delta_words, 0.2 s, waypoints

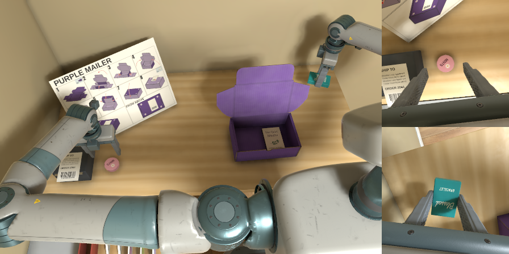R 501 983 893, 1 100 0, -35 1 -94, 54. L -338 975 554, -1 99 12, 100 0 8, 81. Base. Camera 1081, -3 83 56, 100 3 0

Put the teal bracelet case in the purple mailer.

R up 18 near 119 ccw 6 close 5 L right 1 up 1 near 1 tipaway 0 B500500500
